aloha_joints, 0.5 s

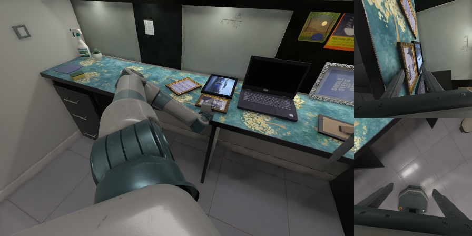R joints 106 4 -101 83 -73 83 -103, 596 88 205, 0 0 -100, 0 -100 0, 128. L joints 12 81 -50 112 -18 -73 -152, 539 702 45, 68 68 -26, 19 18 96, 56. Torso joints 721. Head 69 41. Camera 85 82 603, 27 70 -66, 93 -36 0
[0.205, 1.411, -0.875, 1.958, -0.309, -1.282, -2.659, 0.44, 1.850, 0.063, -1.756, 1.446, -1.273, 1.445, -1.803, 1.00, 0.721, 1.202, 0.722]

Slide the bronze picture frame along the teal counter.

[0.214, 1.407, -0.870, 1.937, -0.303, -1.258, -2.667, 0.44, 1.850, 0.063, -1.756, 1.446, -1.273, 1.445, -1.803, 1.00, 0.721, 1.202, 0.722]
